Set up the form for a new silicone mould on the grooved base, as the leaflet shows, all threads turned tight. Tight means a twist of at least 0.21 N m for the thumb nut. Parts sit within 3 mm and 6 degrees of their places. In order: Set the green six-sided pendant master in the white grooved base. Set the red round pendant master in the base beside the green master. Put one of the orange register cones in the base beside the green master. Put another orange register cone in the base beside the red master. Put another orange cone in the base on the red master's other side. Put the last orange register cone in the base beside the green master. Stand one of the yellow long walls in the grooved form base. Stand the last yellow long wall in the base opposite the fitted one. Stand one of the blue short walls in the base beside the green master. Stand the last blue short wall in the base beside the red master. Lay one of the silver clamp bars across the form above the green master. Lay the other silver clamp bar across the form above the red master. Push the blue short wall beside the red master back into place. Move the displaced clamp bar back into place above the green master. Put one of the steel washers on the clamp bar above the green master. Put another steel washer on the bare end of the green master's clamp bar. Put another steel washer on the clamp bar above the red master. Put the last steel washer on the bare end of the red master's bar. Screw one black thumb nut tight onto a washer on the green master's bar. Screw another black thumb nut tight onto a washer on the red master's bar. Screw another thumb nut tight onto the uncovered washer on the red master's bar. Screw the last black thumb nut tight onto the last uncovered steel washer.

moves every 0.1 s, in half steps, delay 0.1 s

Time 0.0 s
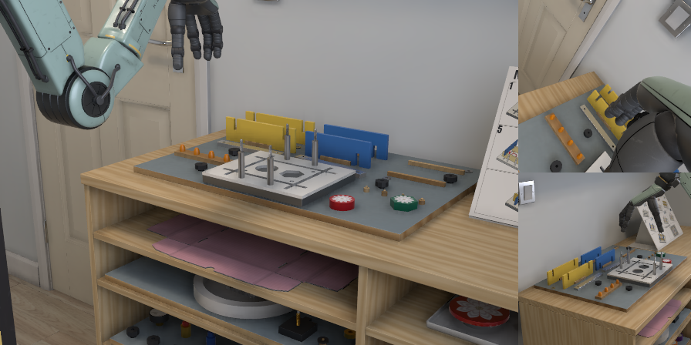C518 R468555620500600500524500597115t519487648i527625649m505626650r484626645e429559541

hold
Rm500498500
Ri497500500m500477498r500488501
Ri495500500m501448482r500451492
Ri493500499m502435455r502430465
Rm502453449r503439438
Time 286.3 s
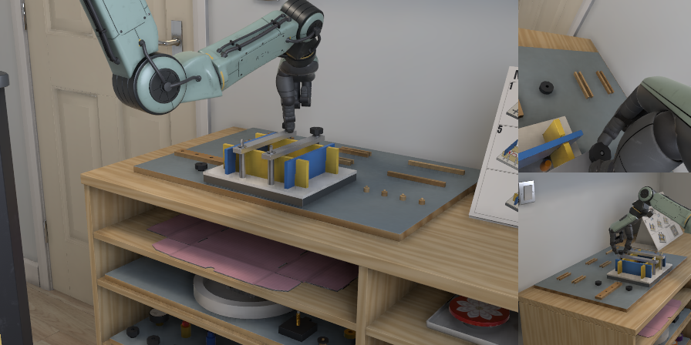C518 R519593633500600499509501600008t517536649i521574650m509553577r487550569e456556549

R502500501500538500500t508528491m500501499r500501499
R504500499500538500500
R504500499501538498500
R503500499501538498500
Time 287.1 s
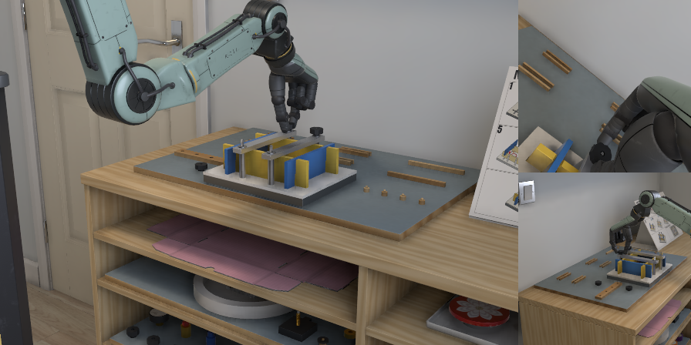C518 R519593633500600500561500579009t514536649i521574650m509554576r487551567e447559546

hold
R505500497500504500500t513528491i503478492
hold
hold
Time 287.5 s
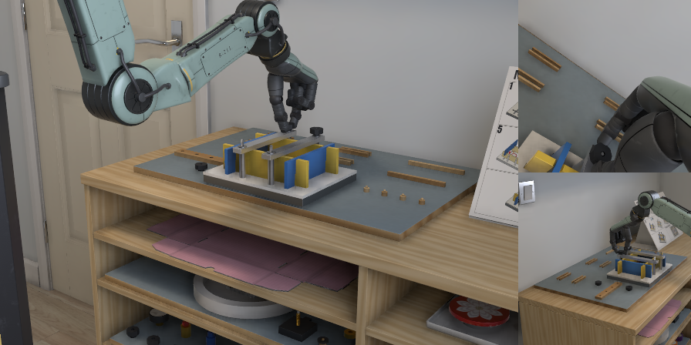C518 R519593633500600500566500575009t514536649i521574650m509554576r487551567e447559546

R503500499498512499500t514528491
R503500499498524499500
R503500497500528500500
R503500499500526500500
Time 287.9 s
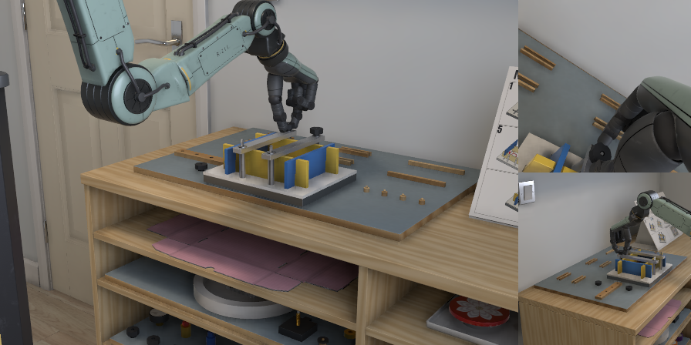C518 R519593633500600500573500568009t516536649i521574650m509554576r487551567e446559546

R503500499498520499500
R503500499498512499500t514529490
R503500499500508500500
hold
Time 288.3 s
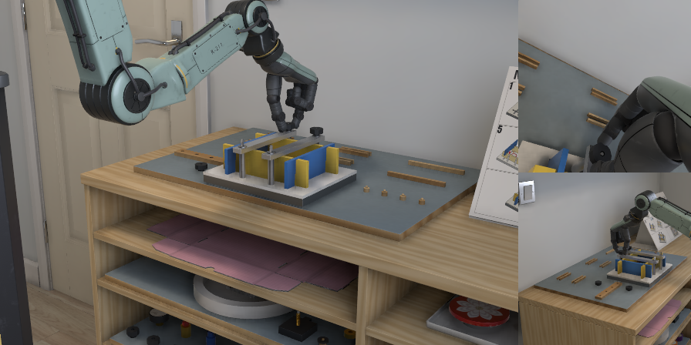C518 R519593633500600500581500559010t515535649i521574650m509554576r487551567e445559547

hold
R503500499498512499500t515529490i503479492
R503500499498524499500
R503500499500528500500
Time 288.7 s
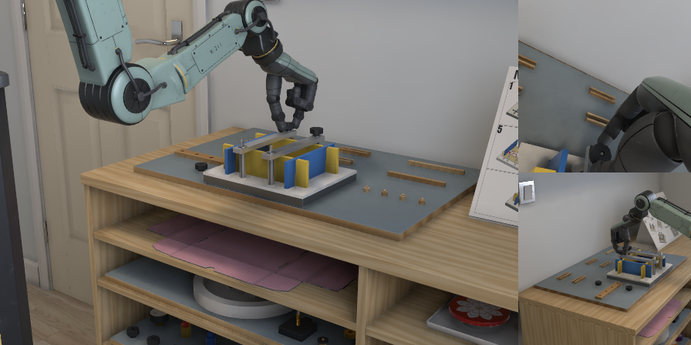C518 R519593633500600500583500556010t515535649i521574650m509554576r487551567e445559547

R503500499500528500500
R501500498500522500500t516529490
R501500498498512499500
hold
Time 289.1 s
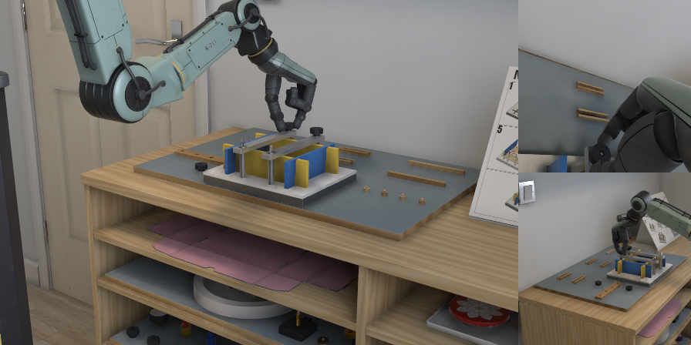C518 R519593633500600500592500540010t516535649i521575650m509554576r487551567e445559549

R498500506500502500500
hold
hold
Rt506515496i501490497
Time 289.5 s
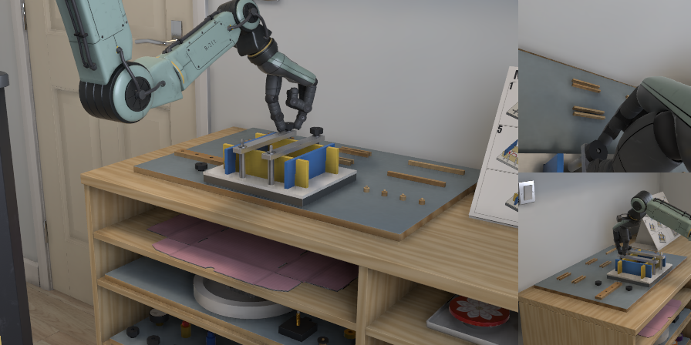C518 R520593632501600500592500538009t519536649i521574649m509554576r487551567e445559549

Rt501500500i500499500
Rt500499500i500501500
hold
Rt502500500i500501500
Rt503500500
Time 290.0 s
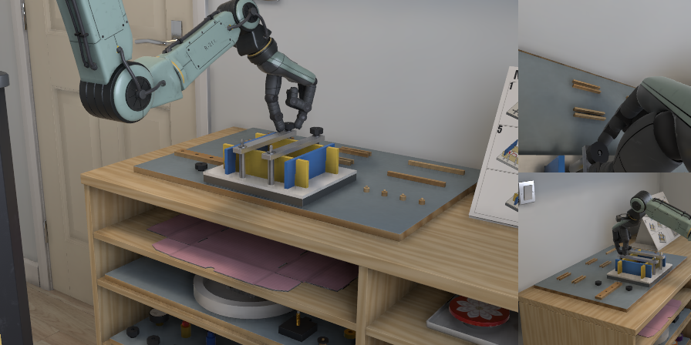C518 R519593632501600500592499538013t517533649i521576650m509554576r487551567e445559549

Rt503496500i499504500m500500501r500500501
R499500502t503493499i499510499m500500502r500498506
Rt502493499i499510500m500499508r500497508
Rt500497499i499505500r500497508
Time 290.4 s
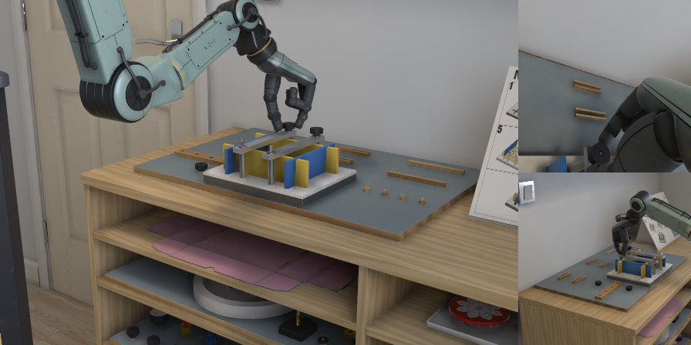C518 R519593633501600500592499538019t520529649i520580650m509554577r487551569e445559549

Rm499500507r500499506
Rt499501500i500499500m499500507r500500504
R500494500m500499504r500500503
R500482500m500500503
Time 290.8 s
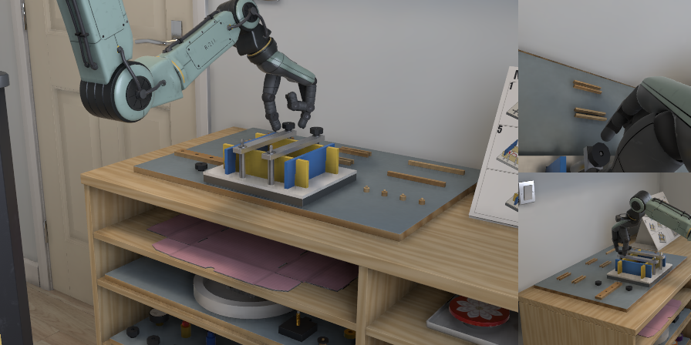C518 R519593633501600500592500538024t520526648i520586650m508553586r487548578e445559549

R489472507m500500502r500500501
R473472519
R452488533500498500500
R432514548500496500500
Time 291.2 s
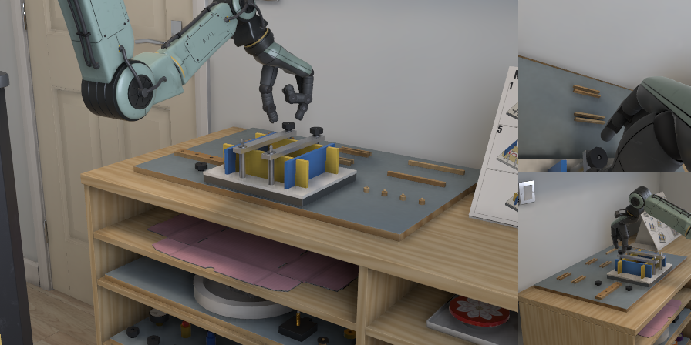C518 R515587636501600500592499538023t519526648i520586650m508552589r487548580e444558552

R424536556499496502500
R421546557499496502500
R426550554500496500500
R430552549500496500500
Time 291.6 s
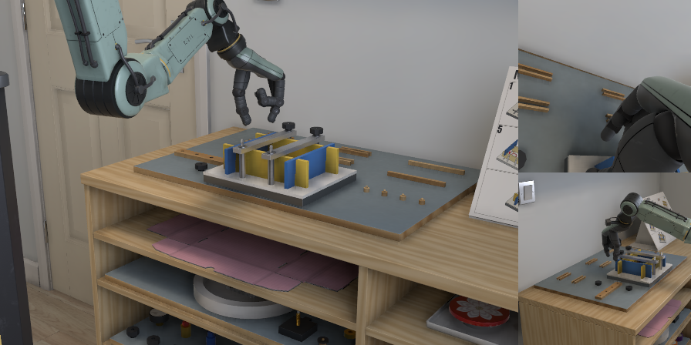C518 R499595648500600499591500541023t519526648i520586650m508552590r487548580e440558555

R441546542502496501500
R459538531502496501500
R476528517
R490518505
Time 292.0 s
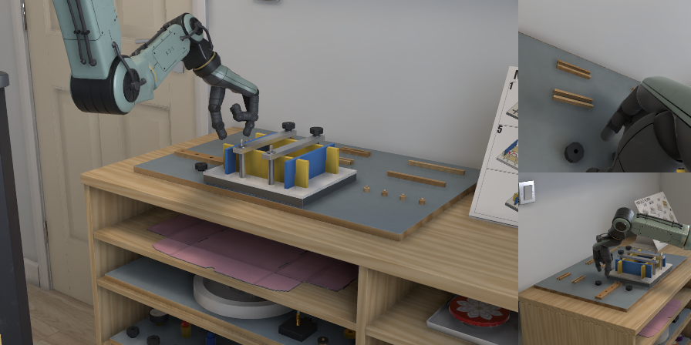C518 R488604656501600499590500543023t519526648i520586650m508552590r487548580e438557557

R500510500
hold
hold
hold
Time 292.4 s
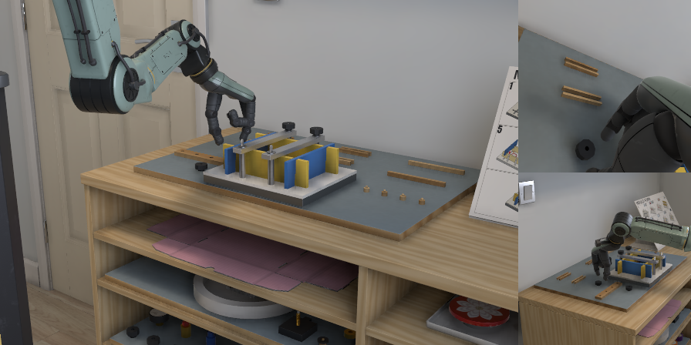C518 R487607657500600500590500543023t519526648i520586650m508552590r487548580e438557557

R507514513
R513530525
R509532518
R503526505502500501500
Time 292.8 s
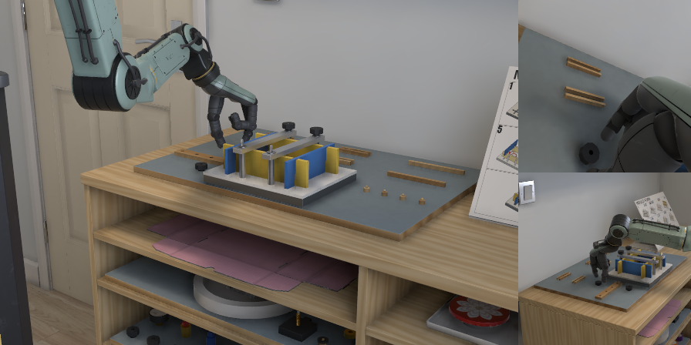C518 R488611660500600499590500544023t519526648i520586650m508552590r487548580e439556561

R500518500
R500508500
R500502500
hold
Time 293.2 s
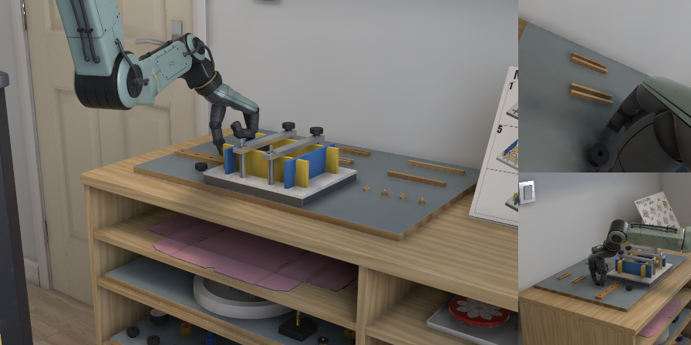C518 R488614660500600500590500544023t519526648i520586650m508552590r487548580e439556560

hold
Rt500502500i500497500
Rt500504500i500496500
Ri500496500
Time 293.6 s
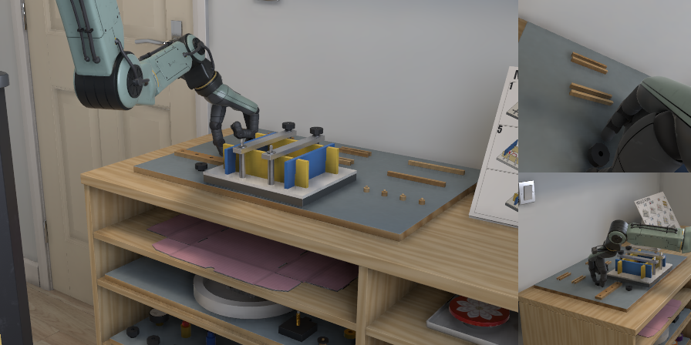C518 R488615660500600500590500544023t519527648i520585650m508552590r487548580e439556560

Rt500503500i500496500
Rt500503500i501496500
Ri501496500
Rt500503500i501496500
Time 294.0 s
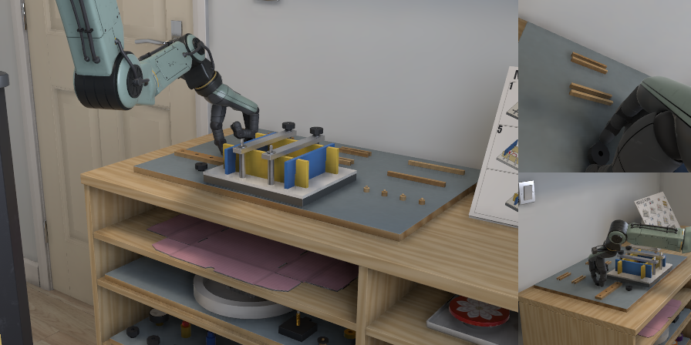C518 R488615660500600500590500544016t520531648i521580650m508552590r487548580e439556560

Rt500503500i500496500
Rt500503500i500496500
Rt500499500i499500500
Rt500503499i500496499m500500499r500500499
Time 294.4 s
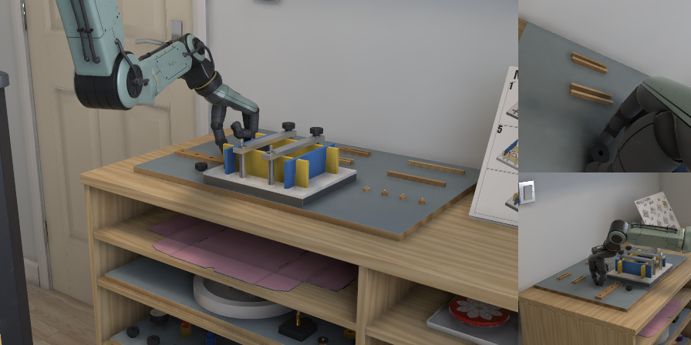C518 R488615660500600500590500544012t520533649i521577650m508552590r487548580e439556560

Rt501509498i501491497m500500496r500500497
Rt501513497i502488496r500500496
Ri502490497m500500496
R501492498i501490497m500500496r500500496
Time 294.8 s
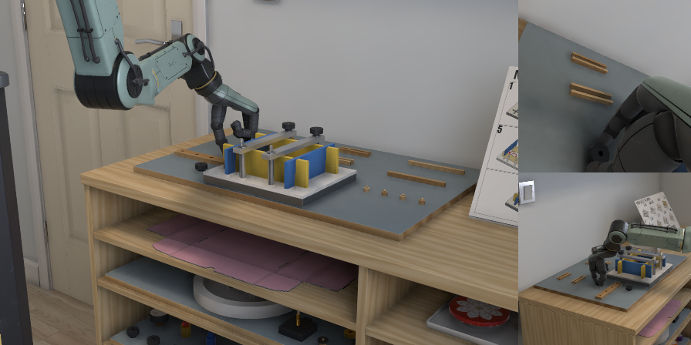C518 R488615660500600500590500544010t519534648i521575649m508552586r487548576e439556560

R500478494500498500500m500500496
R503464478500490500500m500500496r500500497
R506452456500480500500t502512497m500500496r500501497
R509448432499472502500
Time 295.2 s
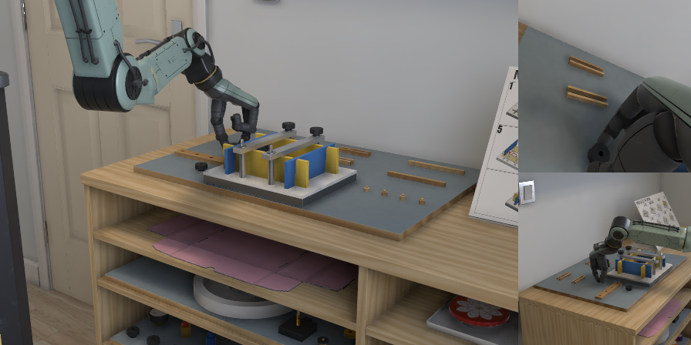C518 R489609657500600500587500549010t519534648i521575649m508552581r487548573e438558554

R510448415499464502500m500500496r500501497
R511450405500460500500
R513452399500458500500m500501497r500501497
R514456397498458499500
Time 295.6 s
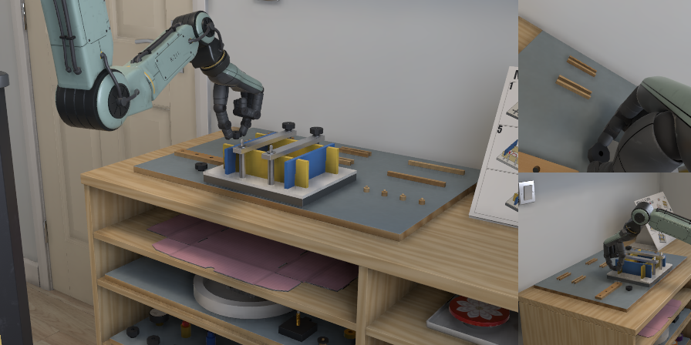C518 R491597638500600501571500571010t519535648i521575649m508553577r487550569e434562536

R513460399498458499500
R512464401499458502500r500502499
R513468406499458502500
R513474414497462501500
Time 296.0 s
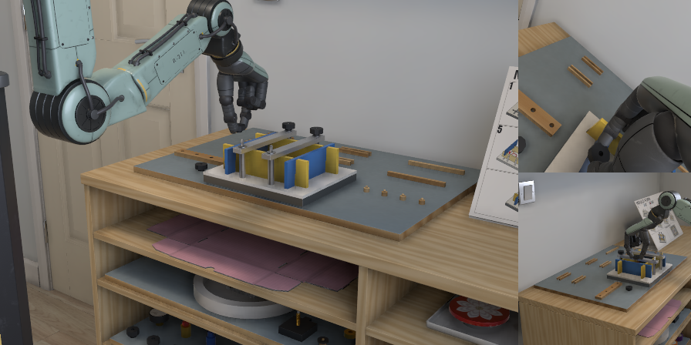C518 R493588615500600501544499590010t519535648i521575649m508553576r487551567e429562527

R510488430497470501500
R507502450498478499500
R504510474497488501500
R502510492
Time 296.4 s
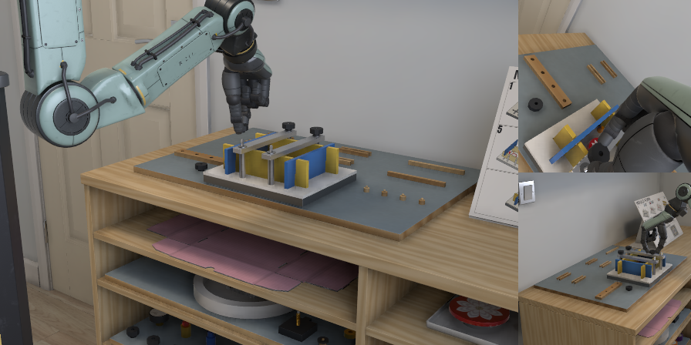C518 R495586601500600501525499597010t519535648i521575649m508553576r487552567e427562526

hold
R500502500
hold
hold
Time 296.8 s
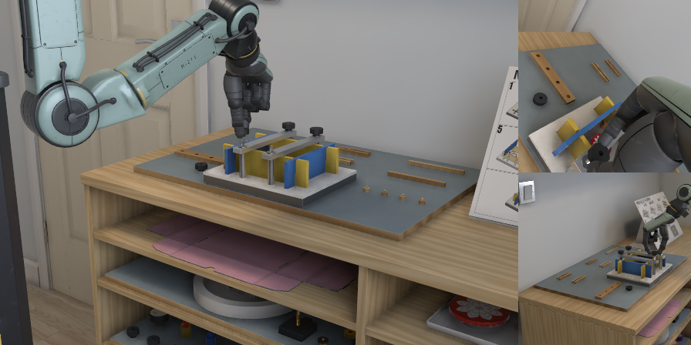C518 R495587601500600500524500597010t519535648i521575649m508553576r487552567e427562526

R500502500
R500506500
R500508500
R500508500
R500510500
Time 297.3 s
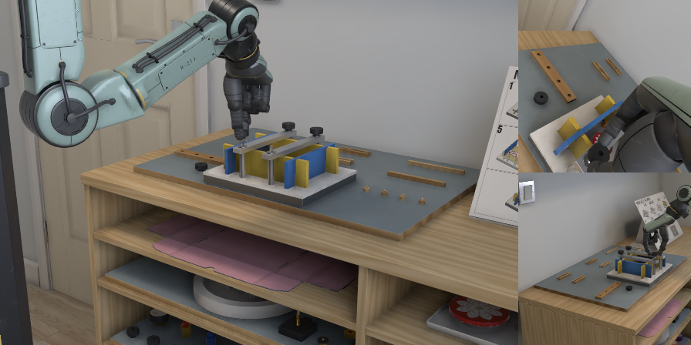C518 R495588601499600500524500597010t519535648i521575649m508553576r487552567e426562525

R500512500
R500510500
R500508500
R500506500
